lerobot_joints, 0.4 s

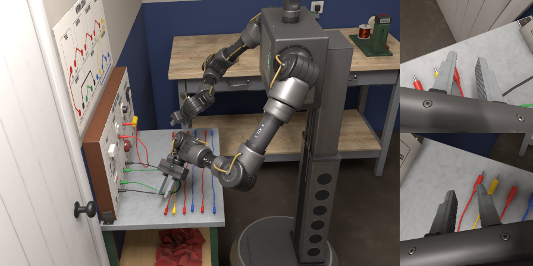R joints 44 26 -90 101 29 -110 -77, 515 -225 109, 47 -53 -71, -80 -59 -8, 27. L joints 32 25 -58 95 -20 -104 -57, 543 265 96, 43 56 -71, 81 -58 3, 27. Torso joints 878. Base. Camera 358 1449 1128, 2 -84 -54, -100 0 -5
{"right_j1.pos": 44.4, "right_j2.pos": 25.7, "right_j3.pos": -90.5, "right_j4.pos": 100.8, "right_j5.pos": 29.0, "right_j6.pos": -109.7, "right_j7.pos": -77.4, "right_grip.pos": 24, "left_j1.pos": 31.9, "left_j2.pos": 24.7, "left_j3.pos": -58.1, "left_j4.pos": 94.6, "left_j5.pos": -19.8, "left_j6.pos": -103.9, "left_j7.pos": -57.3, "left_grip.pos": 24, "t1.pos": 877.7, "forward.pos": 0.0, "left.pos": 0.0, "turn_left.pos": 0.0}

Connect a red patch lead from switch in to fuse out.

{"right_j1.pos": 37.9, "right_j2.pos": 21.5, "right_j3.pos": -79.7, "right_j4.pos": 82.4, "right_j5.pos": 30.3, "right_j6.pos": -105.8, "right_j7.pos": -82.0, "right_grip.pos": 24, "left_j1.pos": 32.1, "left_j2.pos": 20.4, "left_j3.pos": -60.3, "left_j4.pos": 83.3, "left_j5.pos": -16.6, "left_j6.pos": -104.2, "left_j7.pos": -51.6, "left_grip.pos": 24, "t1.pos": 877.8, "forward.pos": 0.2, "left.pos": 0.0, "turn_left.pos": 0.0}
